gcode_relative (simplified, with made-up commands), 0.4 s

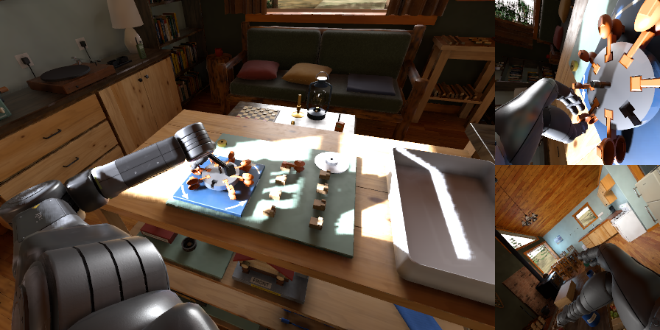R 362 -353 601, 100 3 -9, 5 -97 23, 96, tips 15 -12 123, 21 106 124, 4 106 125, -13 107 122, -28 104 102. L 322 614 70, -23 50 -83, -90 -44 -1, 17, tips 15 -31 125, 23 -63 126, 7 -63 126, -10 -43 56, -22 -41 51. Base. Head 49 38. Camera 74 66 534, 49 59 -64, 75 -66 -4

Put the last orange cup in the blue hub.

T1 G91 G1 X0.2 Y0.3 Z0.0
T2 G91 G1 X49.6 Y-41.6 Z35.1 A-0.5 B0.1 C-0.1 S31.8
T2 M100 (thumb) 0.0 1.4 -0.4
T2 M100 (index) 0.0 -1.7 -0.2
T2 M100 (middle) 0.1 -2.0 -0.3
T2 M100 (ring) 0.1 0.4 4.3
T2 M100 (little) -0.2 1.3 2.7
